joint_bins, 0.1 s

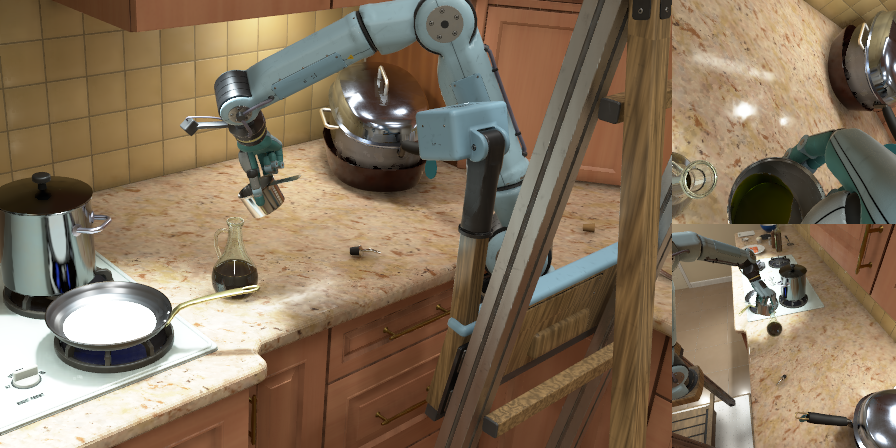R joints -35 19 9 102 144 -75 -84, 640 197 1139, -25 -12 -96, 73 -68 -10, 70, tips 15 4 124, 24 89 125, 6 89 125, -10 42 56, -22 41 51. Torso joints 665. Camera -617 1159 1810, 67 -62 -42, -66 -75 6

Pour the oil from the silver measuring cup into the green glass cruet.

128 128 128 128 128 128 128 146 128 128 128 128 128 128 128 128 128 128 128 128 128 128 128 128
